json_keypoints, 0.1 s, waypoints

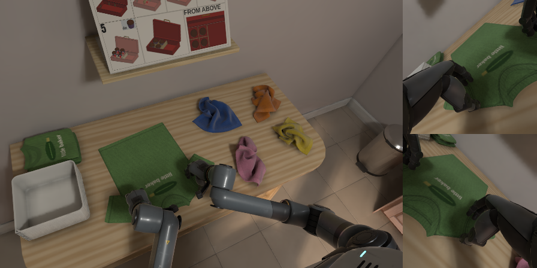R 547 -40 809, -1 1 -100, 99 15 -1, 48, tips 17 13 124, 26 78 125, 6 78 125, -15 79 121. L 532 175 809, 1 0 -100, -100 -3 -1, 49, tips 17 -13 124, 26 -78 125, 6 -78 125, -15 -79 121. Base. Camera 175 228 1757, 48 -33 -81, -45 -89 10
{"right": {"points": [548.7, -41.2, 928.5, 513.6, -45.2, 808.8, 581.3, -34.9, 808.2], "thumb": [16.6, 13.4, 123.9], "index": [26.4, 78.4, 124.9], "middle": [5.6, 78.3, 124.6], "ring": [-15.4, 78.8, 121.1]}, "left": {"points": [530.8, 175.2, 929.1, 497.1, 174.3, 808.9, 566.1, 176.5, 809.3], "thumb": [17.3, -12.7, 124.1], "index": [26.4, -78.3, 125.2], "middle": [5.6, -78.2, 124.9], "ring": [-15.4, -78.7, 121.0]}, "base": [0.0, 0.0, 0.000]}

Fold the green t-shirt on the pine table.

{"right": {"points": [549.1, -40.7, 926.1, 516.8, -44.3, 806.3, 579.0, -34.9, 805.8], "thumb": [17.5, 19.6, 122.9], "index": [26.4, 73.6, 123.9], "middle": [5.6, 76.4, 123.6], "ring": [-16.0, 79.9, 121.0]}, "left": {"points": [530.6, 176.2, 927.5, 498.2, 175.4, 807.3, 564.7, 177.4, 807.7], "thumb": [17.3, -15.0, 124.1], "index": [26.7, -77.9, 125.1], "middle": [5.6, -78.0, 124.9], "ring": [-15.8, -78.7, 121.0]}}
